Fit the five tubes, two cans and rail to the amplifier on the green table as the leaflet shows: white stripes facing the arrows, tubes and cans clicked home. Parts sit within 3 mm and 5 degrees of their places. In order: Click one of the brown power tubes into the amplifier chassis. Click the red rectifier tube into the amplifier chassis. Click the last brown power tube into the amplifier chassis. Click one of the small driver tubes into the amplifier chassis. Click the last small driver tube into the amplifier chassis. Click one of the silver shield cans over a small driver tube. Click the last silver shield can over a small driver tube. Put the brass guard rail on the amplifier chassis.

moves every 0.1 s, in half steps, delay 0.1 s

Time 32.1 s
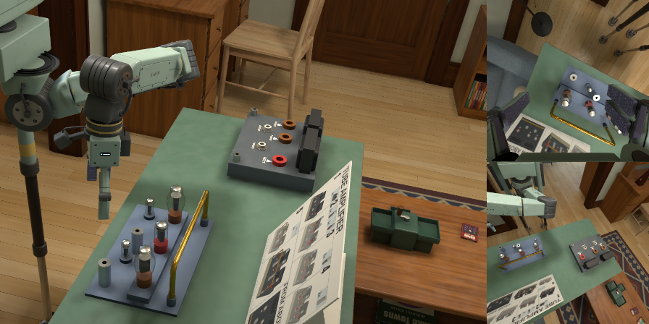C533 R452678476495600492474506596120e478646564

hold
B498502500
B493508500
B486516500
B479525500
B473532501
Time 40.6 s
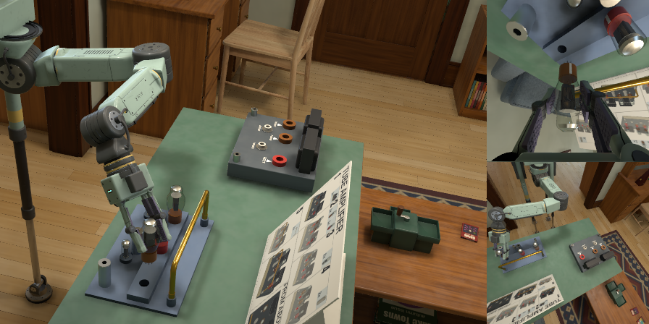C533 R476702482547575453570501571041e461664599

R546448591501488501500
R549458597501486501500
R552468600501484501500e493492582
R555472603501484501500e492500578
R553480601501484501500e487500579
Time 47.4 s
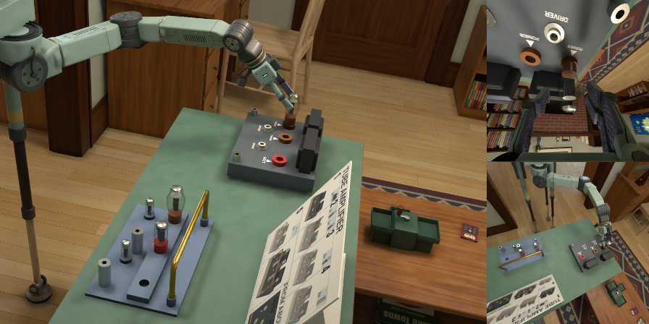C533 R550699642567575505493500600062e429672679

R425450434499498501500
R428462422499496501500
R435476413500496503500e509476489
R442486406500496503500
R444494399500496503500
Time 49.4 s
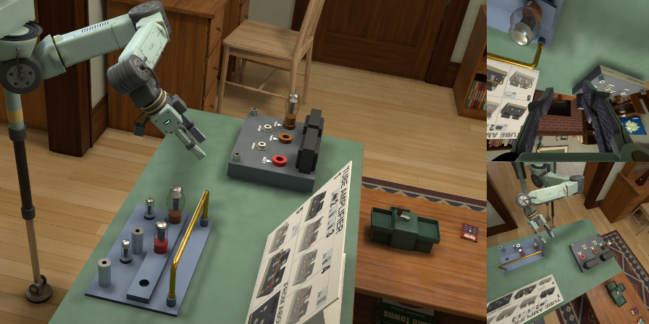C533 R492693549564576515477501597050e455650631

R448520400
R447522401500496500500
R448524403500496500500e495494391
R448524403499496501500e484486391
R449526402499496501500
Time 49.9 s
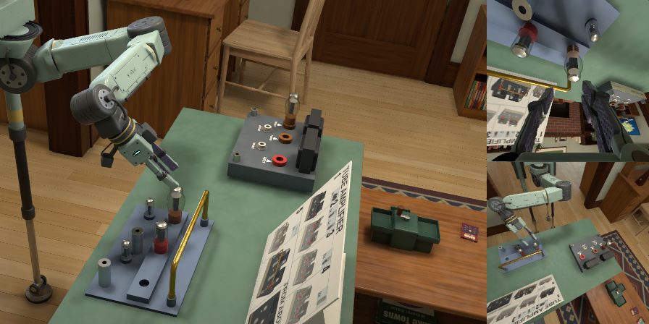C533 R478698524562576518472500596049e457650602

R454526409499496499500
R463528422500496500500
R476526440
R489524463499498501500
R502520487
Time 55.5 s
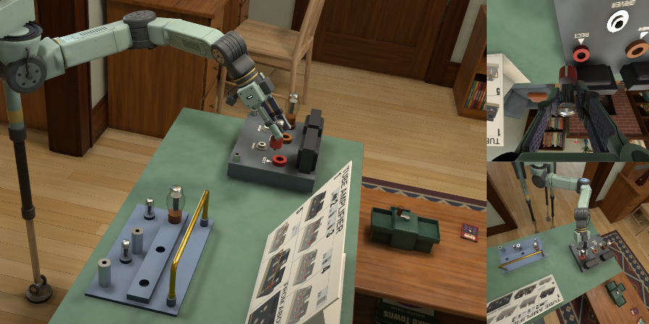C533 R547698590561576478532502595028e444670663

R512528516501504499500
R501516501
hold
hold
hold
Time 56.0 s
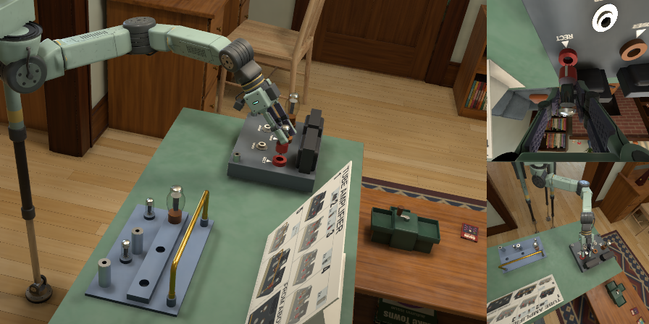C533 R550703593560576477535501594028e444673664

hold
R500508500500502500500
R500518500
R500528500
R500530500
R500530500
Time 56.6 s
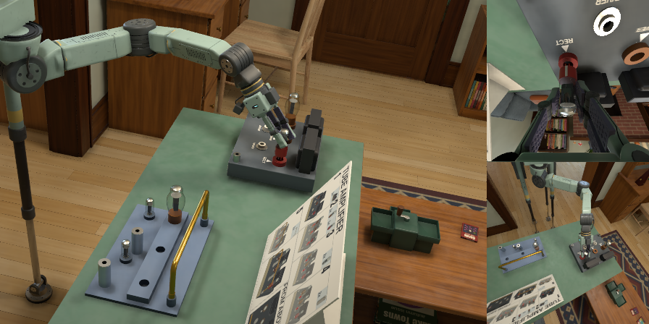C533 R550707593560576476536501593028e444674664

R500530500
R500528500
R500528500
R500530500
R500526500
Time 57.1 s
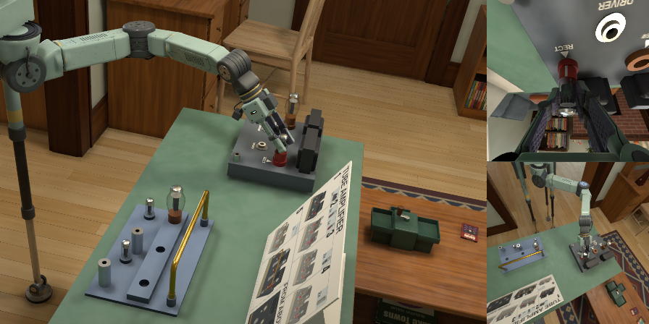C533 R550710593562575476536500593028e443677665

R500518500
R500506500
R500500500
R500494500
R500492500
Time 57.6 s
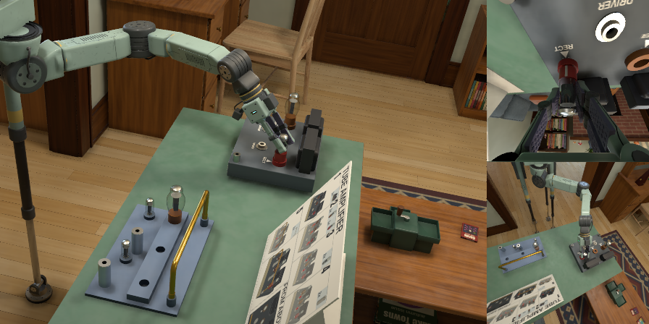C533 R550710593561576476536500593028e443676665

hold
R500492500499500501500
hold
R500492500499500501522
R500496500
R500500500
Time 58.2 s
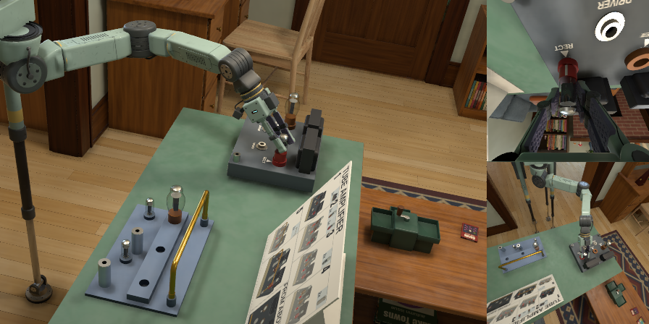C533 R550709593560576476536501593034e444676664

R500508500
hold
hold
hold
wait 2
R490488504
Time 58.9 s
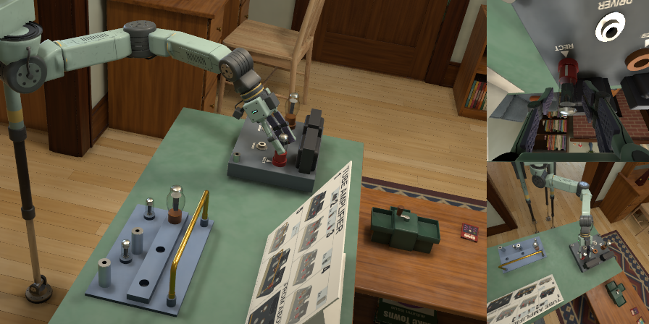C533 R550710593560576476536501593050e444676664

R476472509
R450450512500498500500
R426438510500496500514e463472539
R404442501500492500500
R393460490500488503500
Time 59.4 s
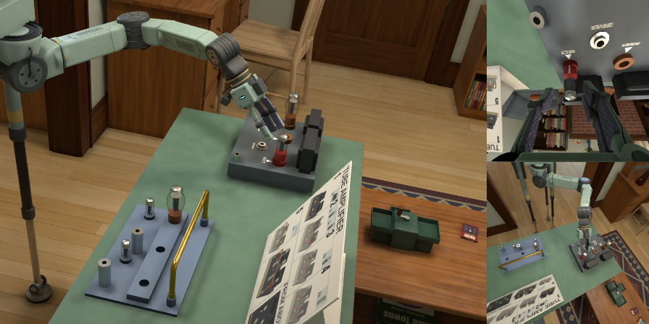C533 R535698595561576478533501594056e436670672

R392482474500484503500
R390494461500482503500
R392504451501480504500
R393508444501480504500
R399508436500480503500e523470469
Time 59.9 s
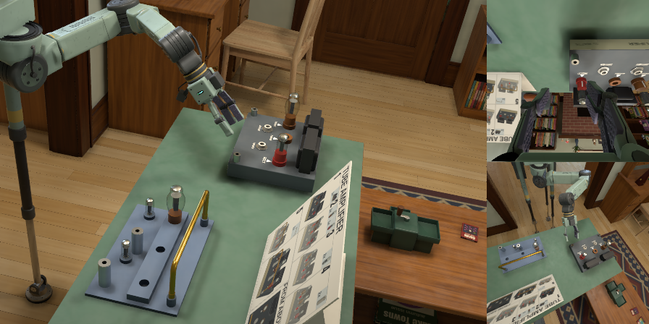C533 R510696587563577487519501598064e431663675

R405508428500480503500
R414506419500480503500
R419506414501480501500
R424506407501480501500
R431506403501480501500
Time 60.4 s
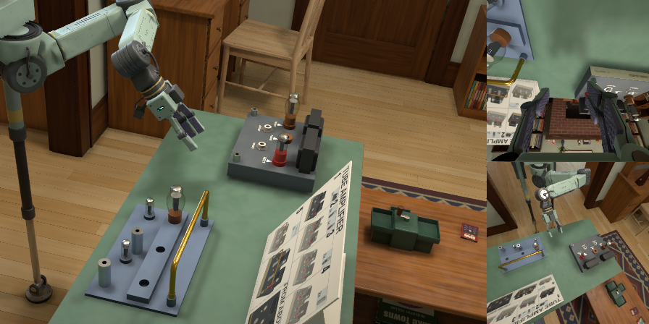C533 R486698565564577500499501600064e444651656

R441506399500480500500e556472365
R447506393500480500500e549478358
R451508392500482500500e538486352
R458508396500484500500e525490359
R469512410500486500500e515500377
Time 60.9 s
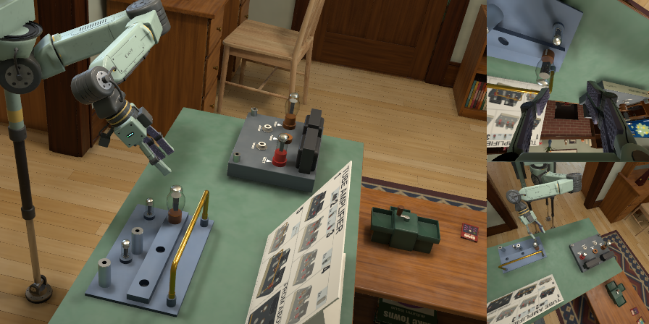C533 R473700539563577511482500598064e455645620

R482514426500488500500
R494518456500492500500
R505516482
R507512499
hold
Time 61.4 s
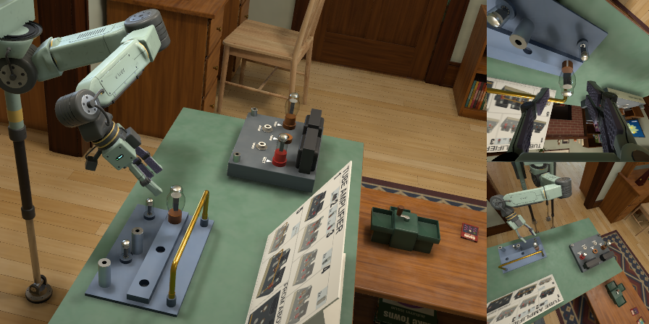C533 R471703528562577515476500597064e456646606

hold
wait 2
R510512502
R523526503
R538544508
R546556511
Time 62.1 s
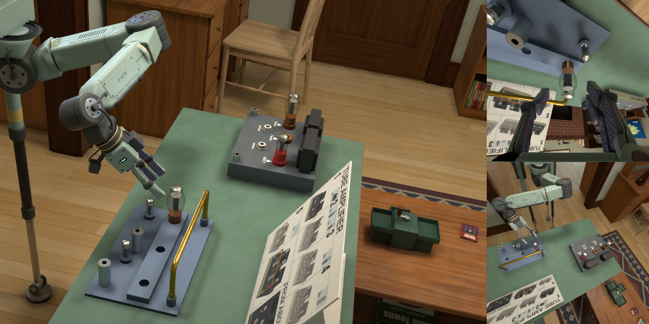C533 R474707529562577515476500597064e457649607

R548558512499500499500
R539550509
R528534506
R518522505500500500460
R510512504500500500460
